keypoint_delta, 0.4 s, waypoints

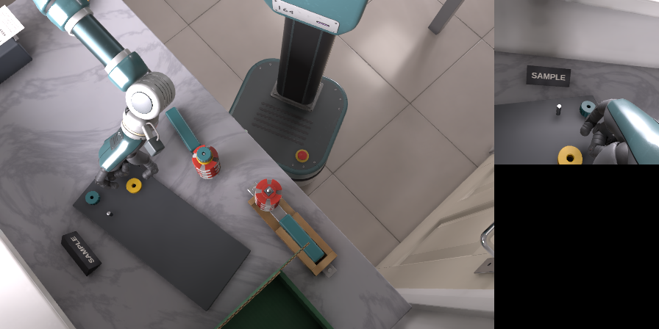R -247 954 211, 13 91 -40, -95 0 -32, 34, tips 15 13 109, 15 80 111, 7 44 74, -10 40 66, -22 39 59. Camera 981, -1 97 25, 100 1 0

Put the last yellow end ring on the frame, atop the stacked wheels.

R504515493492500498506500503t501505497i501496497m500500500r500500500l500500500
